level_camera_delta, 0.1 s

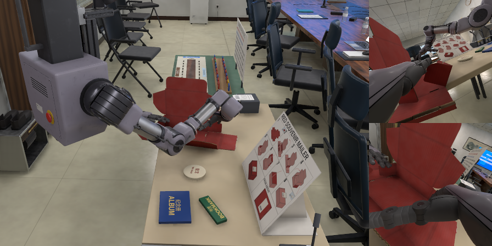R 148 808 1424, -23 97 6, -2 -7 100, 96, tips 98 -21 81, 25 100 125, 5 153 102, -18 125 115, -44 122 85. L -158 860 1495, 42 82 -39, -86 50 10, 30, tips 56 -104 75, 30 -143 97, 5 -153 102, -20 -145 98, -44 -121 87. Base. Camera 1664, 1 47 88, 100 -1 0

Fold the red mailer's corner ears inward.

R510517506495501498500t500498499i500500500m500500500r500500500l500500500 L500502500499500501500t500500500i500501500m500501500r500500500l500498495 B500500500
